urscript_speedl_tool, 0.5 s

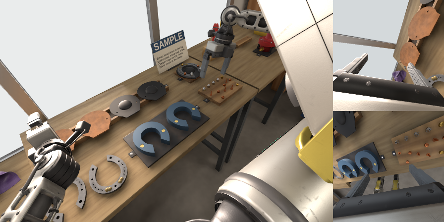R 166 423 616, -19 96 -19, 82 26 52, 110. L -358 384 304, -62 34 71, 23 94 -26, 110. Base. Camera 582, -4 72 70, 100 6 0

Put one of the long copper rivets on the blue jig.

speedl(in_tool([0.027, 0.067, -0.032, -0.45, 0.07, -0.24]), a=5) # right
rq_move(0) # right
speedl(in_tool([0.000, 0.000, 0.000, 0.00, 0.00, 0.00]), a=5) # left
rq_move(0) # left
set_base([0.000, 0.000, 0.000])
